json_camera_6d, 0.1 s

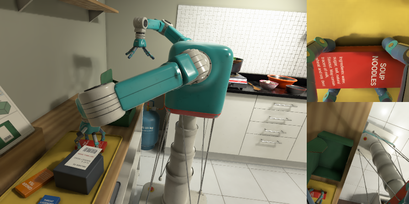R -91 -276 1104, -7 93 37, 85 25 -46, 126, tips 0 -105 99, 104 0 100, 0 104 100, -104 0 100. L -277 191 766, -7 93 37, -76 19 -63, 83, tips 0 50 123, 48 0 123, 0 -46 123, -44 0 123. Base. Camera 1303, 7 -93 -37
{"right": {"position": [-0.091, -0.276, 1.104], "rotation": [0.517, -0.286, 0.807, 0.854, 0.246, -0.459], "gripper": 0.126, "thumb": [0.000, -0.105, 0.099], "index": [0.104, 0.000, 0.100], "middle": [0.000, 0.104, 0.100], "ring": [-0.104, 0.000, 0.100]}, "left": {"position": [-0.277, 0.191, 0.766], "rotation": [0.651, 0.321, -0.688, -0.756, 0.191, -0.626], "gripper": 0.083, "thumb": [0.000, 0.050, 0.123], "index": [0.048, 0.000, 0.123], "middle": [0.000, -0.046, 0.123], "ring": [-0.044, 0.000, 0.123]}, "base": [0.000, 0.000, 0.000]}

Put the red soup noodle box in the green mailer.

{"right": {"position": [-0.091, -0.276, 1.104], "rotation": [0.517, -0.286, 0.807, 0.854, 0.246, -0.459], "gripper": 0.126, "thumb": [0.000, -0.105, 0.099], "index": [0.105, 0.000, 0.099], "middle": [0.000, 0.106, 0.099], "ring": [-0.105, 0.000, 0.099]}, "left": {"position": [-0.275, 0.163, 0.756], "rotation": [0.651, 0.321, -0.688, -0.756, 0.191, -0.626], "gripper": 0.068, "thumb": [0.000, 0.043, 0.123], "index": [0.029, 0.000, 0.121], "middle": [0.000, -0.029, 0.121], "ring": [-0.029, 0.000, 0.121]}, "base": [0.000, 0.000, 0.000]}
